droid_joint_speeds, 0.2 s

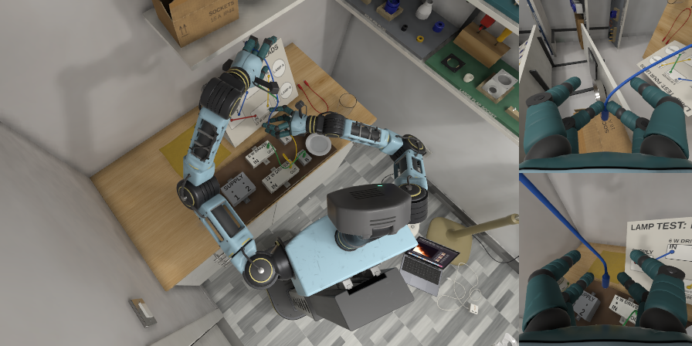R joints 49 43 -49 122 53 -39 123, 522 7 334, 58 77 -27, 72 -63 -28, 66, tips 19 -41 131, 19 41 131, -19 25 131, -19 -25 131. L joints 96 19 -30 86 71 -84 7, 541 34 659, 64 -69 -34, -16 31 -94, 66, tips 19 41 131, 19 -41 131, -19 -9 126, -19 9 126. Torso joints 825. Base. Camera 35 256 1260, 33 -14 -94, -39 -92 0

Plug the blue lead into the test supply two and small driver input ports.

[0.01, -0.04, -0.02, -0.04, -0.02, 0.00, -0.01, 0.41, 0.000, 0.000, 0.000, 0.000, 0.000, 0.000, 0.000, 0.000, 0.000, 0.000, 0.000, 0.000, 0.00, 0.00, 0.00, 0.00, 0.00, 0.00, 0.00, 0.41, 0.000, 0.000, 0.000, 0.000, 0.000, 0.000, 0.000, 0.000, 0.000, 0.000, 0.000, 0.000, 0.000, 0.000, 0.000, 0.00]
